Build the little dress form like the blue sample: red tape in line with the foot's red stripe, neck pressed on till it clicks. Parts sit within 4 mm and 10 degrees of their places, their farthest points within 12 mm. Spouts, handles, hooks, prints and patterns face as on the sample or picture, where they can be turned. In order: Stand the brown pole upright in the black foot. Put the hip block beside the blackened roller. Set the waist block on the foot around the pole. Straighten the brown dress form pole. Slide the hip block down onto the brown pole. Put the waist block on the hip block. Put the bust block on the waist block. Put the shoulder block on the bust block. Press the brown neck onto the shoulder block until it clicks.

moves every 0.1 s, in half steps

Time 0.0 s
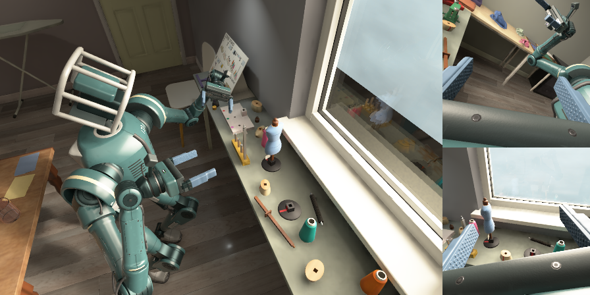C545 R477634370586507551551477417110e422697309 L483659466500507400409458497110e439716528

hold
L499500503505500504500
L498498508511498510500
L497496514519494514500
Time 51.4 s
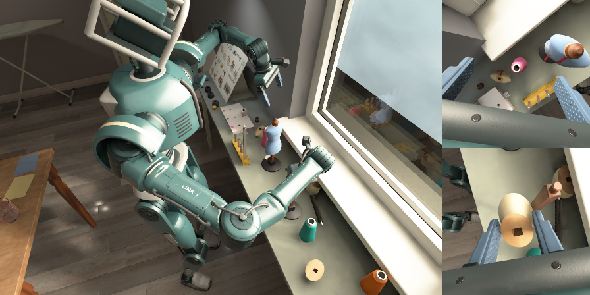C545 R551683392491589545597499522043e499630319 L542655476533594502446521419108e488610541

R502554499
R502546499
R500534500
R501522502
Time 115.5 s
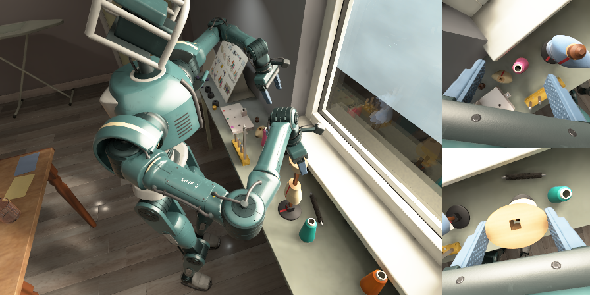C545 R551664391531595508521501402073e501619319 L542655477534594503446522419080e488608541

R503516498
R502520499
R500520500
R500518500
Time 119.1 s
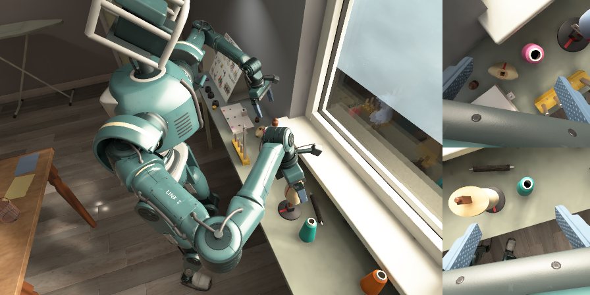C545 R543664366532595500521493403099e487617301 L537688496529595492446509417110e467611547

R468476399491498501500 L486594549491498504500
R468476399491498501500 L487594546491498504500
R468476399491500501500 L488590544492500503500e514508496
R467478397491500501500e421480458 L492574531494500502500
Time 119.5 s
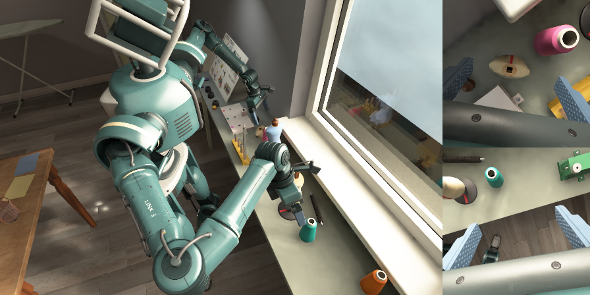C545 R536659344532595495522487403099e471614290 L534708507526595486446502416110e468612547

R467480397491500501500 L496554517497500502500
R468482399491500501500 L499530506
R470486405491500501500 L498510501498500501500
R475488421491500501500
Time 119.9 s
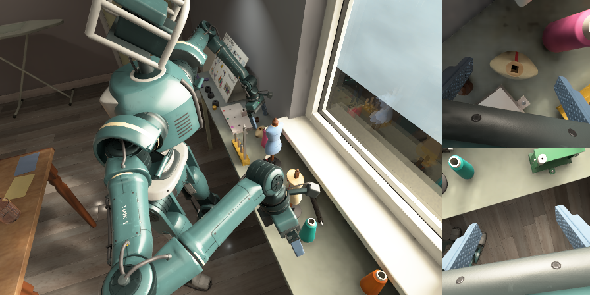C545 R530655323532594489523481405099e454611283 L533715509525595484446500416110e471612546

R482492443
R492496469
hold
hold
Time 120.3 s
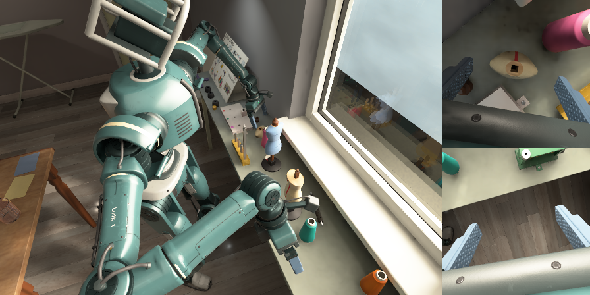C545 R527654315532594487523479405099e448611281 L533715509525595483446500416110e471612546

R500500500
L500504500
L502524499500498500500
L501546497
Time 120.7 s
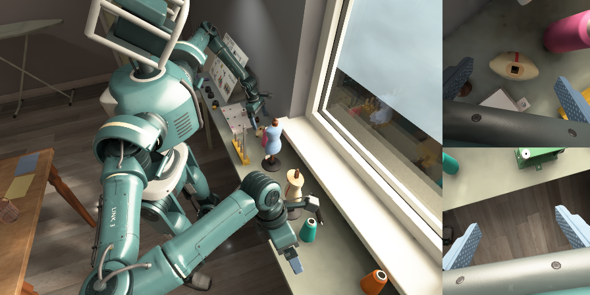C545 R527654315532594486523479405099e448611281 L533718509525595484447500415110e473613546

L501558497502498499500
L503562498
L501556497
L501544497
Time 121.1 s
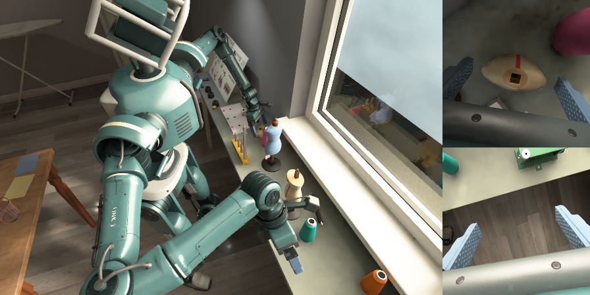C545 R527654315531594486523479405099e448611281 L534731508526595485447501415110e482617543

L500526500
hold
hold
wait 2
L500500500500500500460
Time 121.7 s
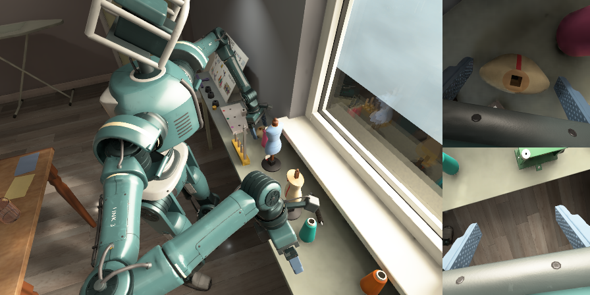C545 R527654315531594486523479405099e448611281 L534733508526595485447501415110e485619542

L500500500500500500460
L500500500500500500460
L500500500500500500460
L500500500500500500460
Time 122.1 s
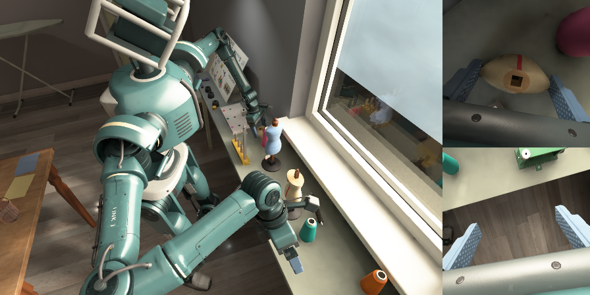C545 R527654315531594486523479405099e448611281 L534733508526595485447501415088e485619542

L500500500500500500490
L500500500500500500490
L500500500500500500490
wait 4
L500472500
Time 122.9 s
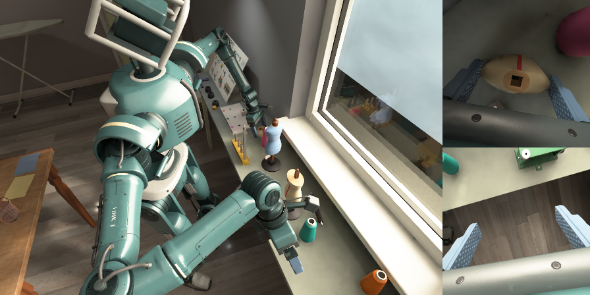C545 R527654315531594486523479405099e448611281 L534732508526595485447501415087e485619542

L501442497501504502500
L503418486504516502500
L504410473507528503500
L506410468509534503500
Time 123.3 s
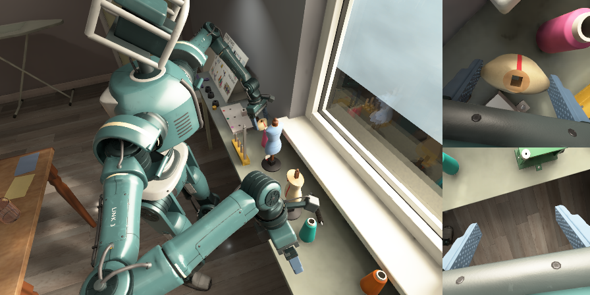C545 R527654315531594486523479405099e448611281 L534715504522596485436503423087e476614545

L506414465509538503500
L506416465509538503500
L506418465509538503500
L506418465509538503500
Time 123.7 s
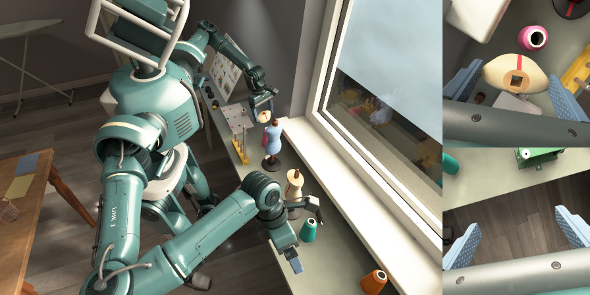C545 R527654315531594486523479405099e448611281 L536697497516598486417506444087e472612546

L506418465508540505500
L506416465506540506500
L506416465505538504500
L506416465505538504500
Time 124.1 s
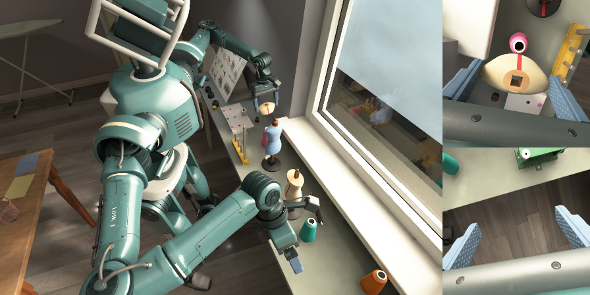C545 R527654315531594486523479405099e448611281 L537681491510599487406505467087e475611545

L506416465505538504500
L508418464505538504500
L507420462503540505500
L508428457503540505500e554484480
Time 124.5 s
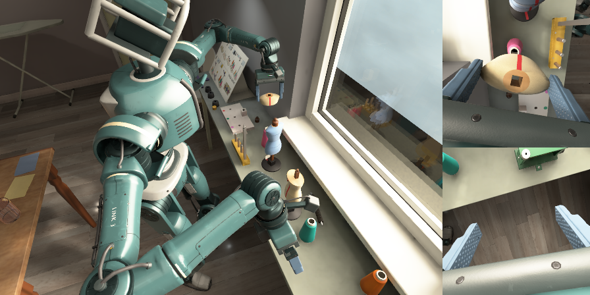C545 R527654315531594486523479405099e448611281 L539662482502599488400502499087e483610543

Re502494499 L509436451500538504500e558480475
L511450443500538504500e563480469
L512460438500540504500e569482460
L514472429500540504500
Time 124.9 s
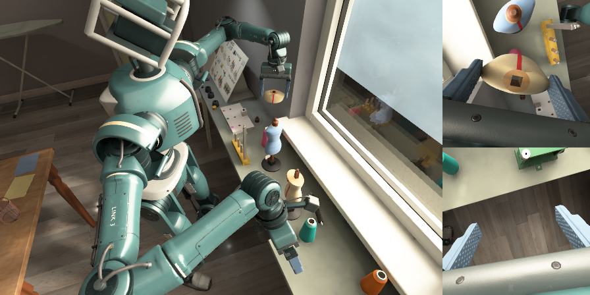C545 R527654315531594486523479405099e448611281 L541651470495599489404499528087e497606537

L517482423499538506500
L517492415499538506500
L518498413499538506500
L519502412496540505500
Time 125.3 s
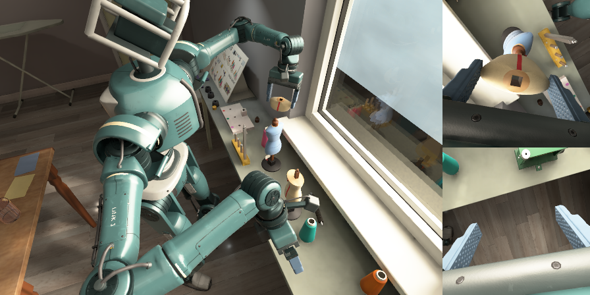C545 R527654315532594486523479405099e448611281 L545650452488599491416495554087e513604524

L519506412494540506500e561496428
L518510413494538506500e556498424
L518514413495538503500e550504423
L519520414493538504500e545508419
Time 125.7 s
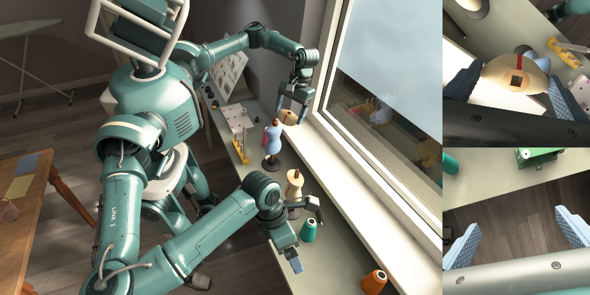C545 R527654315531594486523479405099e448611281 L549652433481598491435494576087e525604508

L518524417493538504500
L516530418492538505500
L516532418492538505500
L516534418492536505500
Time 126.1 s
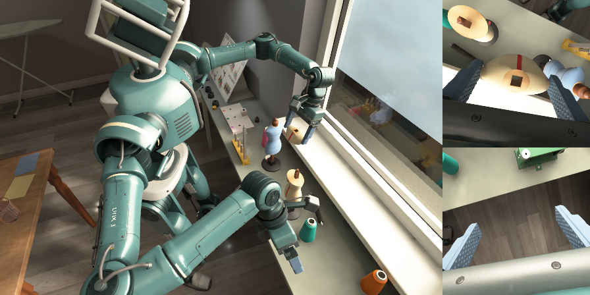C545 R527654315531594486523478405099e448611281 L552659416474596492459496591087e532607490

L517532423492536505500
L511534447493530504500
L505534475494522502500
L501522494496510500500
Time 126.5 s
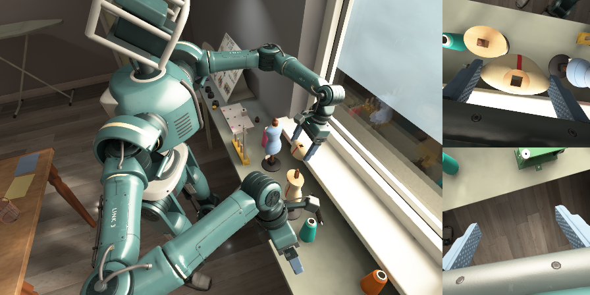C545 R527654315531594486523479405099e448611281 L554666406470595493478500598087e535612476

L500508500
L500500500
hold
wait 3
L498498501
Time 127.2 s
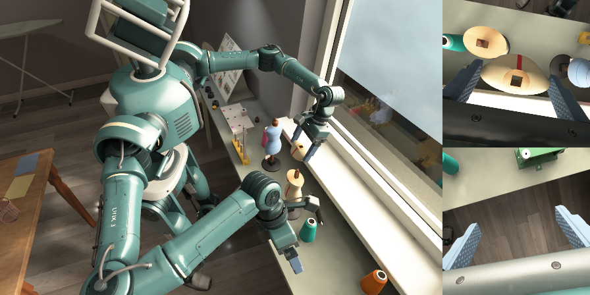C545 R527654315531594486523479405099e448611281 L554666406470595493478500598087e535613476

hold
hold
hold
L495500482500502500500
L491502463
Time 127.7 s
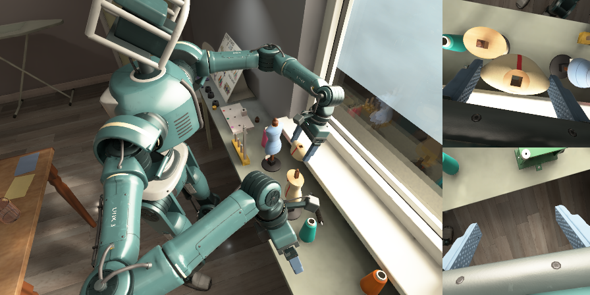C545 R527654315531594486523479405099e448611281 L554666405470595493478500598087e535613476

L484502446
L484502441
L484504446
L487506458
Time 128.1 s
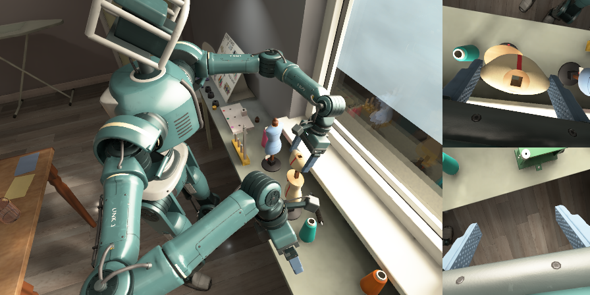C545 R527654315531594486523479405099e448611281 L550666394470595493479500598087e535613466

L493510474
L497512488
L500516496
L500518500
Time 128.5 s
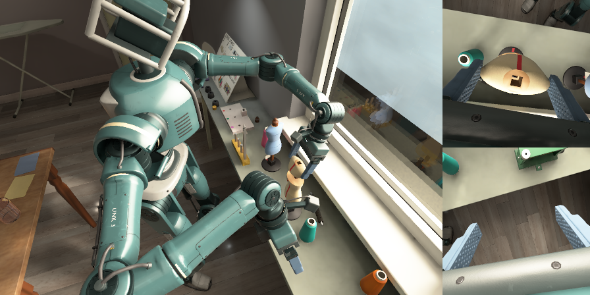C545 R527654315531594486523479405099e448611281 L549669390470595493479500598087e535615462

L500520500
L500520500
L500512500
L500504500
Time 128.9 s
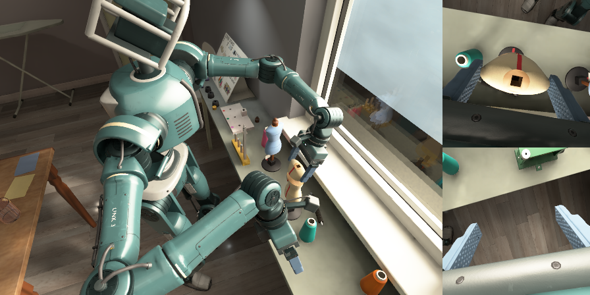C545 R527654315531594486523479405099e448611281 L549673390470595493479500598087e535616462

hold
hold
L500518500501502502508
L499536498
L499538498500500500500
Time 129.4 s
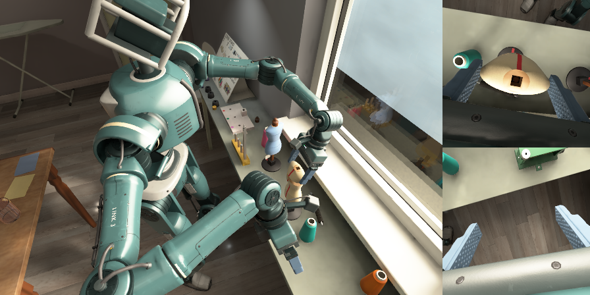C545 R527654315531594486523479405099e448611281 L549676390469595494479500598088e534618461

L500526500499500498508
L500514500
L500506500500500500508
hold
